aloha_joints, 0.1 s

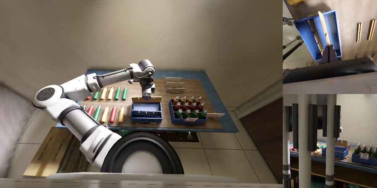R joints -63 92 87 131 -94 -88 23, 603 -25 945, 0 -5 -100, 100 0 0, 2. Torso joints 665. Base. Camera 244 2 1449, 61 1 -79, 2 -100 0
[-1.106, 1.602, 1.516, 2.284, -1.648, -1.542, 0.396, 0.02, 0.665, 0.000, 0.000, 0.000]

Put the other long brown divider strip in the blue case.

[-1.121, 1.603, 1.514, 2.305, -1.657, -1.539, 0.390, 0.00, 0.662, 0.000, 0.000, 0.000]
